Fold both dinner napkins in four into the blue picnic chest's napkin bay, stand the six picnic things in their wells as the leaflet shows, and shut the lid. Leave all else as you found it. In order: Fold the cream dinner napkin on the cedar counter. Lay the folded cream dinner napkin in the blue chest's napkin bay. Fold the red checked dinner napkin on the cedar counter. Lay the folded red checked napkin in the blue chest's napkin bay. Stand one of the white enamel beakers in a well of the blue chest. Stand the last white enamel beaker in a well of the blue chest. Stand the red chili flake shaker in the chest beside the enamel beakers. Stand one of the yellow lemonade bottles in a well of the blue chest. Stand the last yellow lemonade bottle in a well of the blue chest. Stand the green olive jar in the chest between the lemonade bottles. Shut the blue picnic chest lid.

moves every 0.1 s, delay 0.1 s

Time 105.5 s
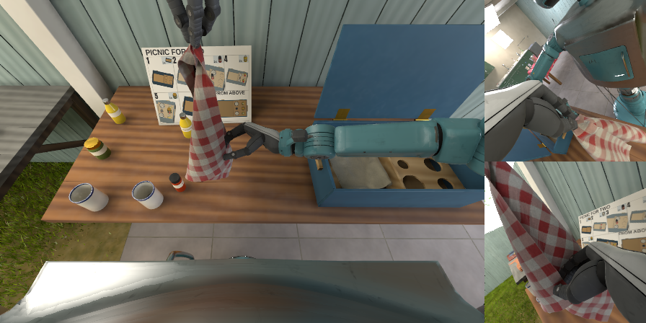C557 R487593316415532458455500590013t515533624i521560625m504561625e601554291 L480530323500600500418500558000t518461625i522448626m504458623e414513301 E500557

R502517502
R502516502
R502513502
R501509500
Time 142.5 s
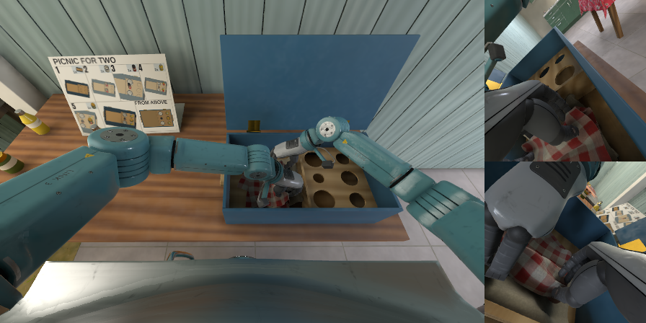C557 R533641336500600500401500517024t515528624i521567625m504565625e595584275 L533641309500600500402500482024t515473625i521433625m504434625e441571298 E500557

R504476500 L505476499
R503471500 L503471500
R500462500 L500461501
R497452500 L497452500
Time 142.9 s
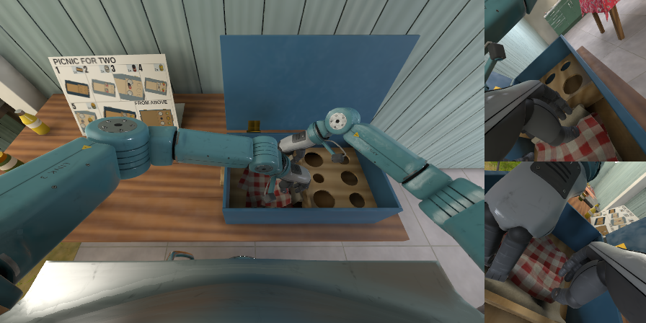C557 R536632336500600500401500517024t515527624i521567626m504567625e598581276 L536632310500600500402500482024t515473624i522433625m504433626e442566301 E500557

R495451498499501500500 L490450501500499500500
R494457496499503500500 L480457502500498500500e478474509
R495470492500505500500 L468469503500495500500e467479505
R495482488500508501500 L455482505500492500500
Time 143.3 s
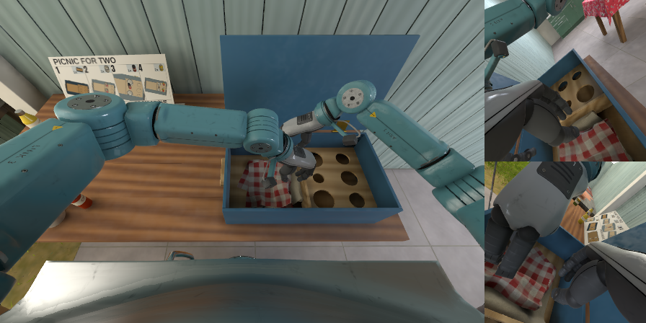C557 R534613335500600500402500519024t515527624i521567626m504567625e601575279 L532613310500600500402500481024t515473624i522433625m504433626e436556305 E500557

R495490485499510501500 L447490506500490500500
R495492484500511500500 L445492506499490500500
R495492485500511500500 L444492506499490501500
R495492484500510500500 L444493506500490501500e450490481
